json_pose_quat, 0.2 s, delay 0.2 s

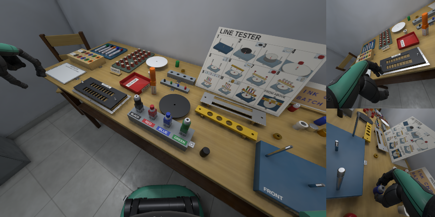R 232 -621 37, -1 0 -100, 89 46 -1, 19, tips 15 30 125, 24 64 125, 6 64 125, -10 40 60, -21 40 54. L 485 424 206, 0 0 -100, -98 19 0, 47, tips 15 -16 124, 24 -77 125, 7 -78 126, -10 -40 66, -21 -39 60. Base. Camera 167 -3 427, 63 -2 -78, -3 -100 1
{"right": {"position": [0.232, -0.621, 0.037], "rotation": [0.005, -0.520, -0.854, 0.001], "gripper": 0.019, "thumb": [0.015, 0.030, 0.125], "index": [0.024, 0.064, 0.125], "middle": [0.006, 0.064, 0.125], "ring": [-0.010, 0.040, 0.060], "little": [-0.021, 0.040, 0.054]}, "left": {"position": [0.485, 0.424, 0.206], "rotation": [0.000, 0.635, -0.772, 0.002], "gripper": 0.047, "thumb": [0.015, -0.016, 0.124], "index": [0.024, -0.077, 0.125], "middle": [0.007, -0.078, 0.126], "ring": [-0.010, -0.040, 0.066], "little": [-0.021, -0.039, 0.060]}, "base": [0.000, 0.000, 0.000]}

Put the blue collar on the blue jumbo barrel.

{"right": {"position": [0.247, -0.568, 0.103], "rotation": [0.004, -0.451, -0.892, 0.001], "gripper": 0.004, "thumb": [0.017, 0.044, 0.120], "index": [0.023, 0.057, 0.124], "middle": [0.006, 0.057, 0.123], "ring": [-0.010, 0.042, 0.056], "little": [-0.021, 0.040, 0.052]}, "left": {"position": [0.484, 0.425, 0.206], "thumb": [0.016, -0.016, 0.124]}}
